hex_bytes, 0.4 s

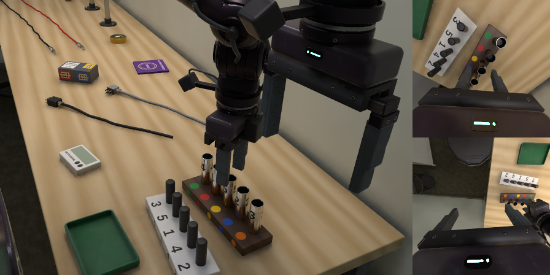R 118 226 359, 0 100 0, -60 0 80, 110. L 60 413 579, 0 100 0, 53 0 85, 46. Camera 510, 2 52 86, 100 -4 0

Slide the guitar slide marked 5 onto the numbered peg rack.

800800800800800800000803802914808800800F29
